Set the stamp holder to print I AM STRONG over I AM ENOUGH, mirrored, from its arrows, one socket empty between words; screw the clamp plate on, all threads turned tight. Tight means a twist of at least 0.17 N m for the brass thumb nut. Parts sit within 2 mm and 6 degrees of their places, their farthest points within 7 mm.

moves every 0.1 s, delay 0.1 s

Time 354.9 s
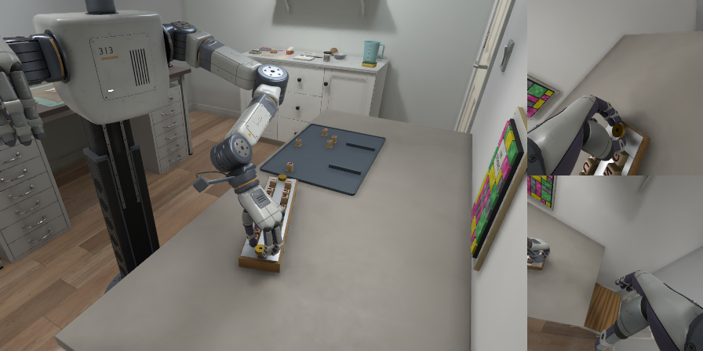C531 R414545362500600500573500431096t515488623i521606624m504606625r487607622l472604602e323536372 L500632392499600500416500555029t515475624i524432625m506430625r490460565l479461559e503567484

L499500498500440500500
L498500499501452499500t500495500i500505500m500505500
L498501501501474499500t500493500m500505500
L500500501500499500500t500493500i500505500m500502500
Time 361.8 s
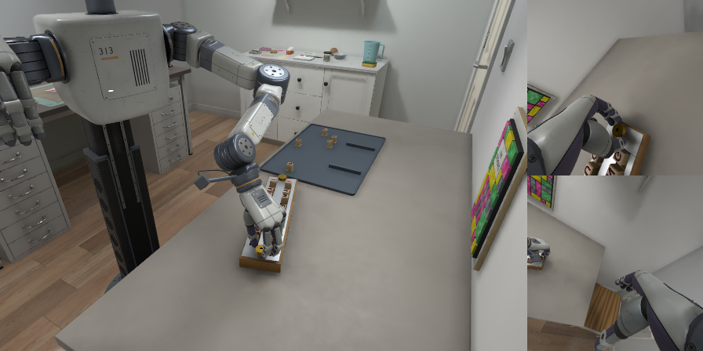C531 R414545362500600500573500431096t515488623i521606624m504606625r487607622l472604602e323536372 L500632392499600500422500563031t515475625i524430626m507428625r490460566l478461559e503567484

L499500498500440500500t500499500i500502500m500503500
L499500499501453500500t500493500i500505500m500505500e464505464
L499499500501475499500i500506500m500506500
L500499501501500499500t500494500i500505500m500501500
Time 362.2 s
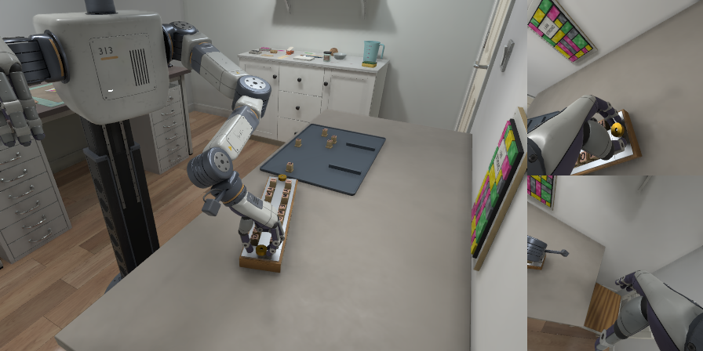C531 R413545361500600500573500431096t515488623i521606624m504606625r487607622l472604602e323536372 L499632391499600500400499494025t515473625i524433625m507432626r490460566l478461559e490570471

L500500502500522500500t500495500i500506500
L501500501500539500500t500500499i500504500
L501501501500551500500t500494498i499503499m500505499e535491536
L501501501500555500500t500488496i499504498m500508498r500500498l501500498
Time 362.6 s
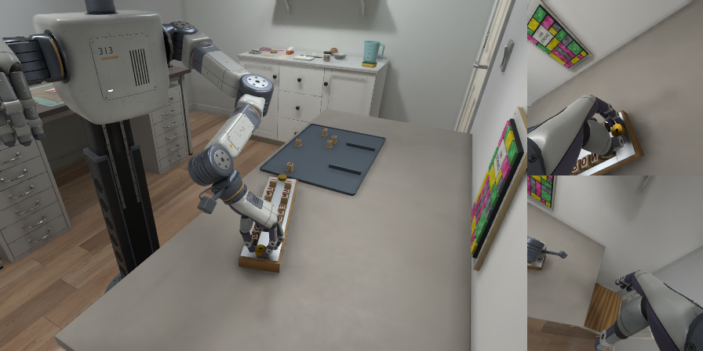C531 R414545362500600500573500431096t515488623i521606624m504606625r487607622l472604602e323536372 L499632391500600500405500532021t516471625i524438626m507433626r490460566l478461559e500568481

L501500502500552500500t500484495i499506497m499509497r500500497
L501499501499538500500i499506498m499506498r500500497l501500497e518491524
L502499501499519500500t499486496r500500497
L501499500r500500497l501500498
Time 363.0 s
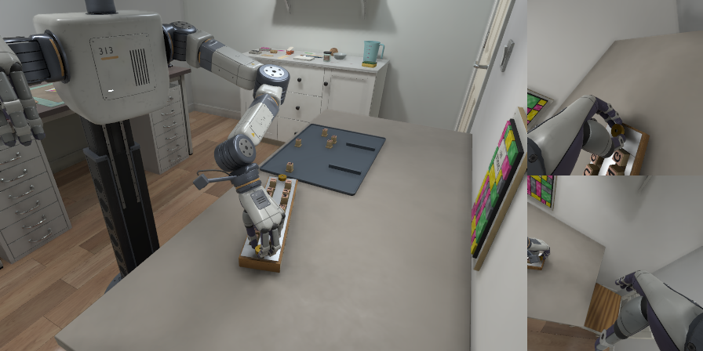C531 R414545362500600500573500431096t515488623i521606624m504606625r487607622l472604602e323536372 L499632392500600500442500582017t517469624i524438625m506435625r490460563l479461557e508565491

Lm500507497r500500497l500500498
hold
Lt499493498i500503499m500504499r500500499
L501499500500501500500t501500500i500499500m500500501r500500501l500500501
